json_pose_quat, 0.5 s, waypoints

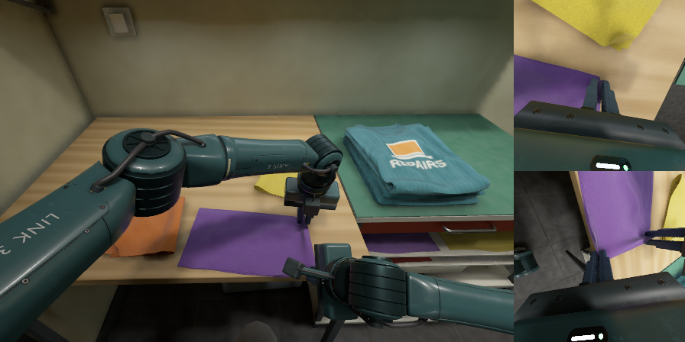R 368 -112 815, 52 17 -84, 85 0 53, 3. L 511 -115 816, 11 1 -99, -10 -99 -2, 9. Base. Head 0 40. Camera 114 0 1299, 77 0 -64, 0 -100 0
{"right": {"position": [0.368, -0.112, 0.815], "rotation": [0.134, 0.660, 0.695, 0.252], "gripper": 0.003}, "left": {"position": [0.511, -0.115, 0.816], "rotation": [0.009, -0.997, 0.049, -0.053], "gripper": 0.009}, "base": [0.000, 0.000, 0.000], "head": [0.001, 0.698]}

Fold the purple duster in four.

{"right": {"position": [0.372, -0.099, 0.851], "rotation": [0.156, 0.573, 0.772, 0.228], "gripper": 0.000}, "left": {"position": [0.514, -0.099, 0.850], "rotation": [0.009, -0.997, 0.050, -0.053], "gripper": 0.007}, "head": [0.000, 0.696]}
